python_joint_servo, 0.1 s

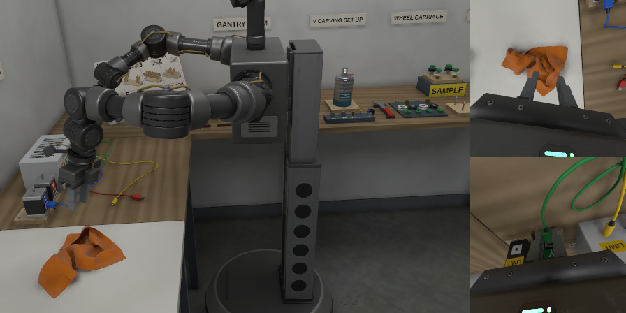R joints 101 9 -126 68 -49 5 -31, 713 -148 896, 36 3 -93, -8 100 0, 18. L joints 118 61 -117 100 -75 3 109, 539 479 1002, 25 2 -97, -31 -94 -10, 37. Torso joints 716. Base. Camera 88 1452 1628, 3 -89 -45, -100 -2 -3
right.servo_j([1.757, 0.163, -2.206, 1.180, -0.859, 0.083, -0.545])
right.gripper.move(0.018)
left.servo_j([2.067, 1.067, -2.045, 1.744, -1.311, 0.058, 1.896])
left.gripper.move(0.037)
torso.move(0.716)
base.move(0.000, 0.000, 0.000)

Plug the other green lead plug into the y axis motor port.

right.servo_j([1.745, 0.140, -2.213, 1.117, -0.854, 0.113, -0.569])
right.gripper.move(0.000)
left.servo_j([2.066, 1.066, -2.046, 1.740, -1.309, 0.059, 1.893])
